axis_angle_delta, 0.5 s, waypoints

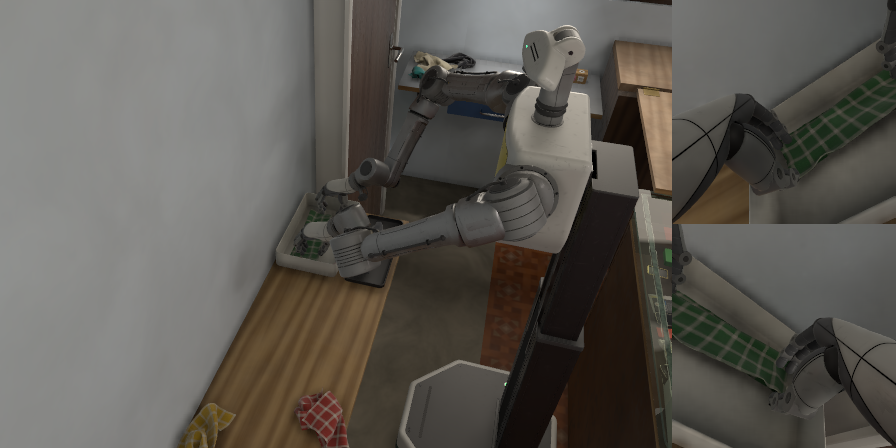R 634 -280 51, 15 0 -99, 99 1 15, 36, tips 14 25 134, 25 77 136, 7 77 136, -12 78 131. L 633 -85 53, 14 -7 -99, -99 -1 -14, 36, tips 14 -25 134, 24 -77 135, 7 -77 135, -12 -77 131. Base. Camera 178 1222 1371, 21 -72 -66, -96 -29 1

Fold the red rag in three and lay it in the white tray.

right position: -0.4 0.0 3.2; rotation: -0.14 0.99 -0.04 0.1; thumb: 0.0 0.0 0.0; index: 0.0 0.0 0.0; ring: 0.0 0.0 0.0
left position: -0.3 0.0 3.2; rotation: 0.26 0.66 -0.71 0.1; gripper: 3.6; thumb: 0.0 0.0 0.0; index: 0.0 -0.1 0.1; middle: 0.0 0.0 0.0; ring: 0.0 0.0 0.0
base: 0.0 0.0 0.0
